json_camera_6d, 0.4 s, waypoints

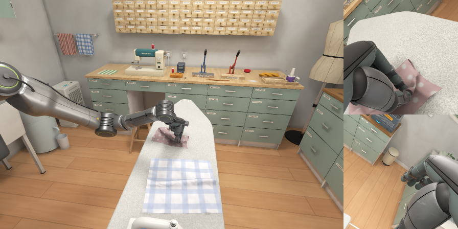R 52 -187 136, -1 88 48, 99 8 -11, 114, tips 18 -13 147, 25 124 148, 5 125 149, -15 125 145, -33 123 122. L 36 131 933, -1 88 48, -44 43 -79, 0, tips 19 -46 149, 20 -62 150, 7 -54 75, -12 -51 67, -26 -50 61. Camera 1469, 1 -88 -48
{"right": {"position": [0.052, -0.187, 0.136], "rotation": [0.136, -0.475, 0.870, 0.991, 0.076, -0.113], "gripper": 0.114, "thumb": [0.018, -0.013, 0.147], "index": [0.025, 0.124, 0.148], "middle": [0.005, 0.125, 0.149], "ring": [-0.015, 0.125, 0.145], "little": [-0.033, 0.123, 0.122]}, "left": {"position": [0.036, 0.131, 0.933], "rotation": [0.900, 0.217, -0.378, -0.436, 0.429, -0.791], "gripper": 0.000, "thumb": [0.019, -0.046, 0.149], "index": [0.020, -0.062, 0.150], "middle": [0.007, -0.054, 0.075], "ring": [-0.012, -0.051, 0.067], "little": [-0.026, -0.050, 0.061]}}

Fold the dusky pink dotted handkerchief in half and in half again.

{"right": {"position": [0.053, -0.187, 0.136], "rotation": [0.136, -0.476, 0.869, 0.991, 0.075, -0.114], "gripper": 0.114, "thumb": [0.018, -0.013, 0.147], "index": [0.025, 0.124, 0.148], "middle": [0.005, 0.125, 0.149], "ring": [-0.015, 0.125, 0.145], "little": [-0.033, 0.123, 0.122]}, "left": {"position": [0.039, 0.134, 0.929], "rotation": [0.899, 0.218, -0.379, -0.437, 0.429, -0.791], "gripper": 0.000, "thumb": [0.018, -0.046, 0.147], "index": [0.020, -0.063, 0.149], "middle": [0.007, -0.052, 0.083], "ring": [-0.012, -0.049, 0.072], "little": [-0.025, -0.049, 0.065]}}
